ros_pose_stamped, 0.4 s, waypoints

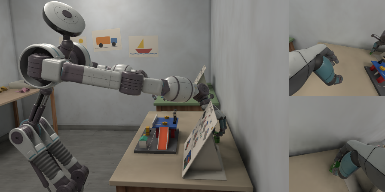R 982 9 61, 0 0 -100, 68 -74 0, 23, tips 22 35 153, 30 80 154, 6 78 155. L 605 499 164, 18 -65 -74, -96 -26 0, 49, tips 21 -23 153, 30 -93 155, 6 -93 154. Base. Camera 849 -1588 601, -17 97 -20, 99 16 -4
right_pose: {position: {x: 0.9824, y: 0.0087, z: 0.0607}, orientation: {x: 0.931, y: 0.364, z: -0.001, w: 0.001}}
right_gripper: {position: 0.0232}
right_thumb: {thumb_x: 0.0219, thumb_y: 0.0354, thumb_z: 0.1531}
right_index: {index_x: 0.0301, index_y: 0.0797, index_z: 0.1543}
right_middle: {middle_x: 0.0056, middle_y: 0.0782, middle_z: 0.1546}
left_pose: {position: {x: 0.6048, y: 0.4993, z: 0.1635}, orientation: {x: 0.741, y: -0.567, z: 0.286, w: 0.217}}
left_gripper: {position: 0.0494}
left_thumb: {thumb_x: 0.0211, thumb_y: -0.0231, thumb_z: 0.1534}
left_index: {index_x: 0.0301, index_y: -0.0928, index_z: 0.1550}
left_middle: {middle_x: 0.0062, middle_y: -0.0929, middle_z: 0.1544}
base: {forward: 0.0000, left: 0.0000, turn_left: 0.000}

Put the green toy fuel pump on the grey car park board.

right_pose: {position: {x: 0.9907, y: 0.0329, z: 0.1105}, orientation: {x: 0.931, y: 0.366, z: 0.002, w: 0.000}}
right_gripper: {position: 0.0082}
right_thumb: {thumb_x: 0.0227, thumb_y: 0.0474, thumb_z: 0.1504}
right_index: {index_x: 0.0299, index_y: 0.0745, index_z: 0.1524}
right_middle: {middle_x: 0.0058, middle_y: 0.0741, middle_z: 0.1535}
left_pose: {position: {x: 0.6048, y: 0.4987, z: 0.1638}, orientation: {x: 0.741, y: -0.567, z: 0.286, w: 0.217}}
left_gripper: {position: 0.0502}
left_thumb: {thumb_x: 0.0211, thumb_y: -0.0232, thumb_z: 0.1534}
left_index: {index_x: 0.0300, index_y: -0.0925, index_z: 0.1550}
left_middle: {middle_x: 0.0052, middle_y: -0.0911, middle_z: 0.1543}
base: {forward: 0.0001, left: 0.0001, turn_left: 0.001}
